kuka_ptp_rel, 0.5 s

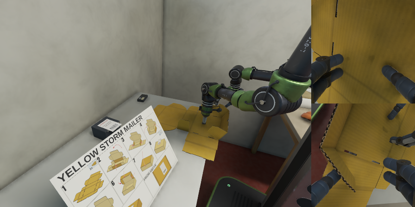R joints 2 -21 109 -6 -94 -47, 362 -192 92, 37 36 -85, 61 60 52, 62, tips 0 -41 145, 12 38 147, -12 38 147. L joints -35 3 78 -5 -88 -32, 418 -55 38, 20 -48 -86, -32 79 -52, 58, tips 0 37 145, 12 -38 147, -12 -38 147. Torso joints 789. Base. Camera 175 776 582, 54 -69 -48, -79 -61 0

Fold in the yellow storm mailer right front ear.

R: PTP_REL {A1 -3.53, A2 0.31, A3 0.37, A4 0.67, A5 2.18, A6 -16.23}
R: GRIP(58.6)
R: SET_thumb({thumb_x 0.0, thumb_y 1.1, thumb_z 0.3})
L: GRIP(69.9)
L: SET_thumb({thumb_x 0.0, thumb_y 1.1, thumb_z 0.0})
